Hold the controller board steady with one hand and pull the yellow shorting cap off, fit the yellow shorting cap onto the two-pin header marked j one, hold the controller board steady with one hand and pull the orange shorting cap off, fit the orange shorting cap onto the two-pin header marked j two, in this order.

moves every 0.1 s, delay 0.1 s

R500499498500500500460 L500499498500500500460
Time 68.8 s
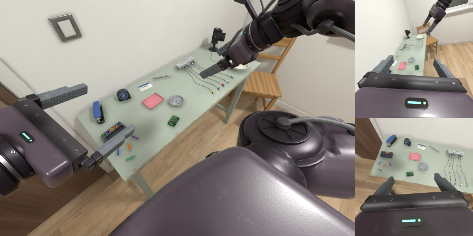C551 R526560354447573542551488585110e610531268 L468549298546529584578532446110e391579211

R497503500496502501460e501500513 L502505504499500500460
R493508503490505503460e503502528 L505513513497499499460
R488516509482509505500e499491537 L509523525495498499500
R484522513474513505460 L513533535493498499470
R482525513470516504460 L515538540491498498500
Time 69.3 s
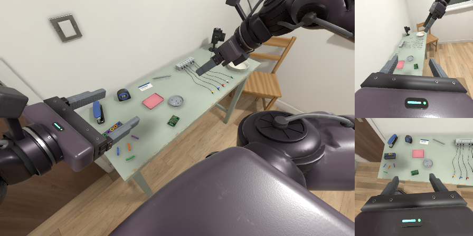C551 R520567358447580528562514577069e609528284 L472559308545535582579527445070e395582219

R481525512469517503460 L515539540491497499500
R481524511470518502460 L516538539492497499500
R481524511471518500468 L516538539492497499500
R482523511471518497500 L515538538491497499500
R482522512472518495500 L514537538492496499500
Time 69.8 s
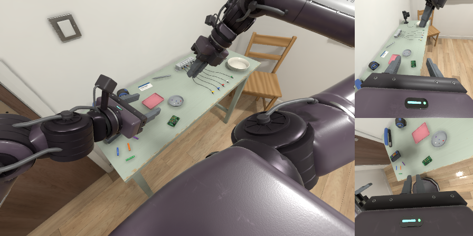C551 R510581365451587496582547533006e598528314 L480581331542548577583515446069e405586233

R484519510477515495500 L511530532494497499500
R490513505485510496500 L508519520496498499500
R496507501491507497500e486511518 L505511511497498499500e511503509
R497505499493505497500e490494509 L504509508498499500500
R496505500493505497500e488483507 L504509509498499500500
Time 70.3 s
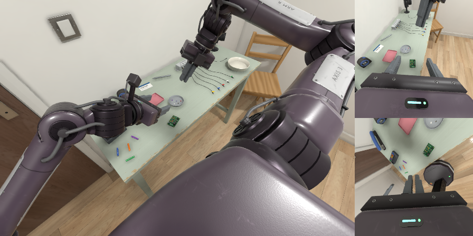C552 R505588369455587480589546502006e588536330 L485592343540554574585510448069e412588240

R495506502492505497500e487477505 L504510511498499500500
R495506503492505497500e486475504 L504511511498499500500
R493509505489507496500e477470507 L506515516497498499500
R490513507485511493500e464465512 L509522523495497499500
R488516508482513490500e453470517 L512527527494497499500
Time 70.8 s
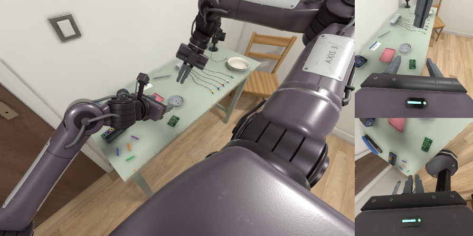C551 R500593372460586467591536481006e576521334 L488601353538558572586506450069e418587246

R487517509480513489500e448483520 L512528529494497499500
R487516509481513489500 L511527528494497500500
R490513506486510490500 L509521521496498500500
R494508503491507493500 L507513513498498500500
R497502499496504497500 L503506504
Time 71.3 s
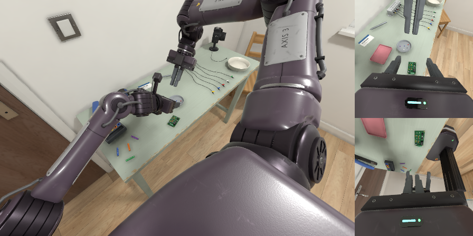C552 R495601376467580450590509456006e556517340 L493614365535565568589500453069e429585253

R499499498 L501500500500499500500
R500499498500500500500
hold
hold
hold
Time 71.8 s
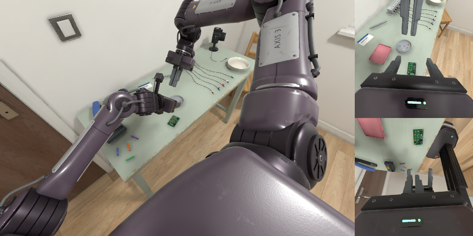C552 R494602376468580449589507454006e552518342 L494615367534565568589500455069e430584255

hold
R501498497 L500498497
R502497496 L500498496
L500498497
hold
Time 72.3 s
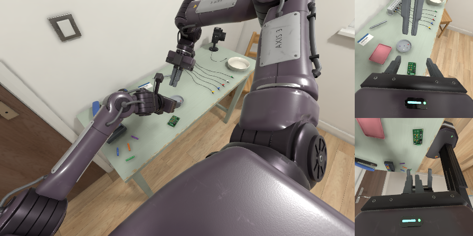C552 R495601376468580449589507454006e553518342 L494614366534565568589500455069e430584255

hold
hold
R500502498 L500501498
R500507498e496509502 L500507498e502507501
R500514498e496517501 L500514498e503515502
R500520498e496522501 L500520499e502520502
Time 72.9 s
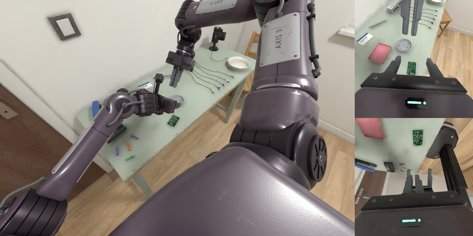C552 R494602376468580449589507454006e553518342 L494615366535565568589500454069e430585255

R500524498e496525502 L500524499e502521501
R500524498e496524503 L500524498e502521501
R500520498e496522502 L500521498e502519501
R500518498e496521501 L500518498e502518502
R501518498e496521501 L500518498e502519502
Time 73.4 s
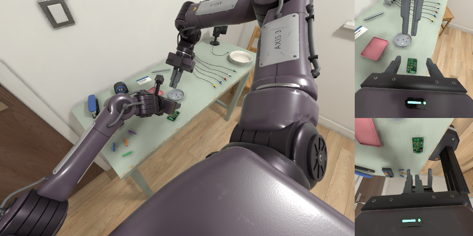C552 R494603376468580449589507454006e553519342 L494616366535565568589500454069e430585255

R500519498e496522501 L500519499e502519502
R500520498e496522502 L500520499e502520502
R500520499e496522502 L500519498e502520501
R500518499e496521501 L500519498e502519501
R500517498e497520501 L500518499e502518502
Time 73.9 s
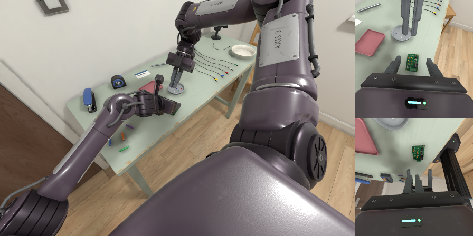C552 R494603376468580449589507454006e553518342 L494616366535565568589500454069e430584255

R500515498e496519500 L500515499e502517502
R501509498e496514500 L500508498e501513503
L500502498
R500499498
hold
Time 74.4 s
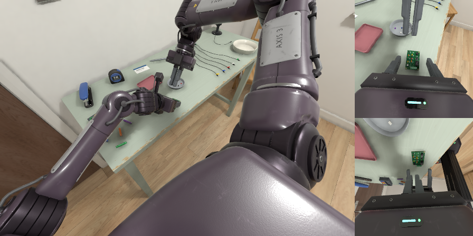C552 R494601376468580449589507454006e553517342 L494614366535565568589500455069e430584255

hold
hold
hold
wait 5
R500506496501500501500 L501503502502501499500
R501514493502500502500 L502508505504501498500
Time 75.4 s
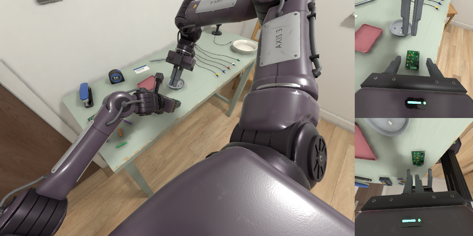C552 R494602376467580449589508455006e554518342 L494615367535564568589500454069e430585255

R501521491502501503500 L502513507506500497500
R501524490502501504500 L503515507507500496500
R501521491502501503500 L502513504506501497500
R500513494501501502500 L500508501504501498500
R500506496501500501500 L500504499
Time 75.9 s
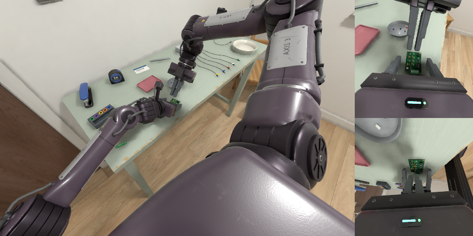C552 R495613372462579452587514453006e562526342 L495622370539555574588500453069e430589252

hold
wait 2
L500500498500500500460
L500500498500500500460
L500500498500500500460
hold
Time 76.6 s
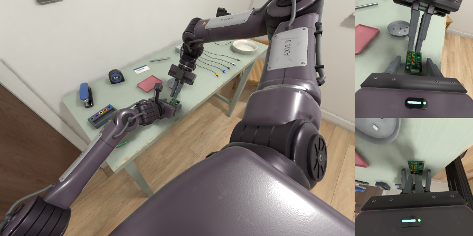C552 R495614372462579452588514454006e563526343 L495622370540554574588500453069e430590252

L500500499500500500460
L498500500500500500460
L499500499500500500490
L499500499500500500490
L500500499500500500490
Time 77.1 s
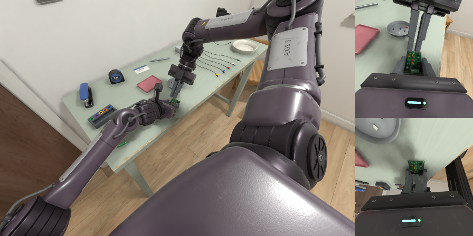C552 R495614372462579452588514454006e562526343 L495622370540554574588500453044e430590252

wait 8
R500500499
hold
hold
hold
hold
hold
hold
R501503499 L500502498
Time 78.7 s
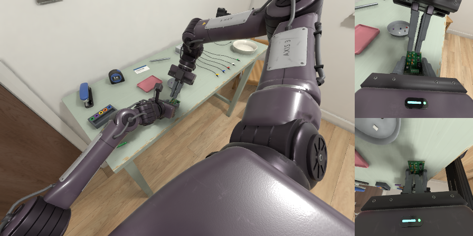C552 R495614372462579452588514454006e562526343 L495622370540554574588500453044e430590252

R501507499 L500503498
R501509499 L499504498
R501509499 L499505498
R500507499
R500505499
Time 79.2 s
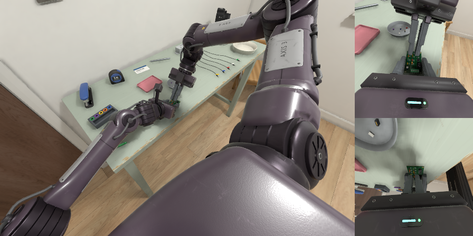C551 R495619372462579452588514454006e562528344 L495622370540553575588500453044e430590252

R500503499
R500502499
R500501499
hold
R500500499500500500494
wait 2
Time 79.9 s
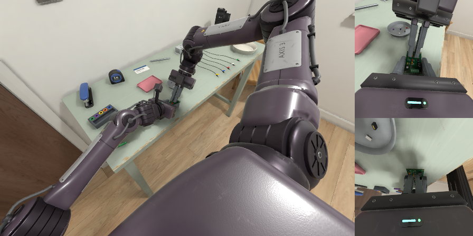C551 R495620372462579452588514454006e561529344 L495622371540553575588500453044e430590252

hold
hold
hold
R500499499497500494500
R500498499494500489500
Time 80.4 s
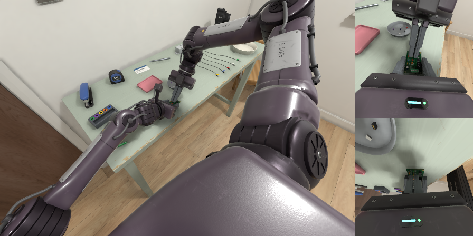C551 R495620372463579452588513454002e558528345 L495622371540553575588500453044e430590252

R499496499495500491500
R499494499498500496500
R500493499
R500493500
R499495501 L499505498
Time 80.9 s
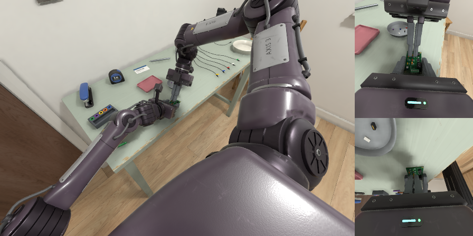C551 R495618372472580447589500454002e552525346 L495622370540553575588500453044e430590252

R499497503
R498499506
R498500508
R498501506
R499502503
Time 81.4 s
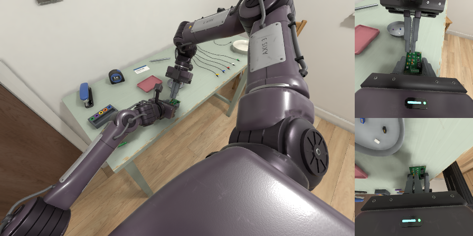C551 R494618375472580447589500454002e548525346 L495622370540553575588500453044e430590252

hold
hold
R500499499
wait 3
R500500499
R500501499500501500500
